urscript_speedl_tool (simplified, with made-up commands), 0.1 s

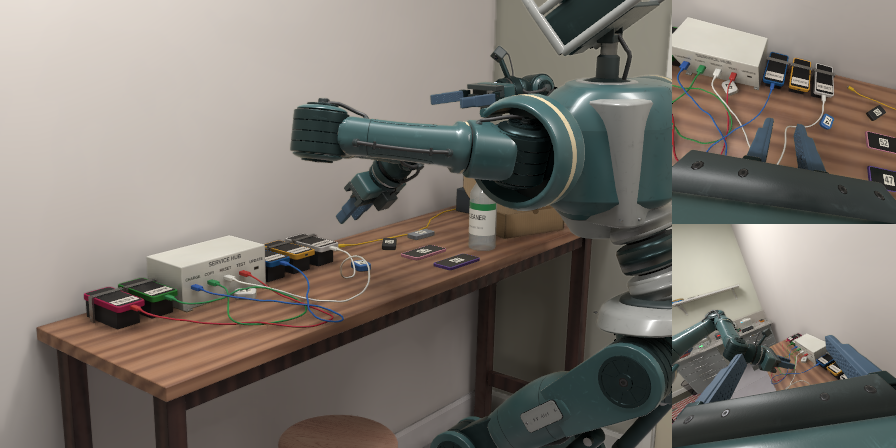R 234 228 1884, -91 7 -40, -40 5 92, 110. L 25 435 1757, -51 71 49, 69 0 72, 30. Base. Camera 599, 0 25 97, 100 0 0

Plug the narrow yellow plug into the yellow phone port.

right: speedl(in_tool([0.000, 0.000, 0.000, 0.00, 0.00, 0.00]), a=5)
right: rq_move(0)
left: speedl(in_tool([0.000, 0.000, 0.000, 0.00, 0.00, 0.00]), a=5)
left: rq_move(185)
set_base([0.058, -0.120, -0.10])
